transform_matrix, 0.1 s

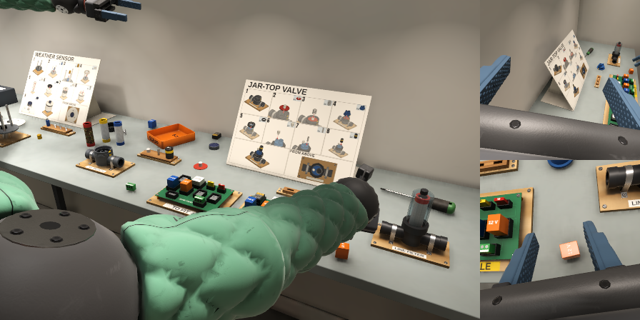R 767 -663 97, 64 34 -69, 47 -88 0, 54. L 744 153 482, 63 -76 -16, -77 -60 -21, 110. Base. Camera 137 -977 577, 62 64 -44, 72 -69 1
right matrix: 0.611 0.468 0.638 0.767 0.320 -0.884 0.342 -0.663 0.724 -0.004 -0.690 0.097; gripper: 0.054
left matrix: -0.065 -0.772 0.632 0.744 -0.256 -0.600 -0.758 0.153 0.965 -0.211 -0.158 0.482; gripper: 0.110
base: 0.000 0.000 0.000

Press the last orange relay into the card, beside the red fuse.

right matrix: 0.609 0.468 0.640 0.767 0.323 -0.884 0.338 -0.668 0.724 0.001 -0.690 0.096
left matrix: -0.066 -0.772 0.632 0.744 -0.254 -0.600 -0.759 0.154 0.965 -0.210 -0.156 0.482
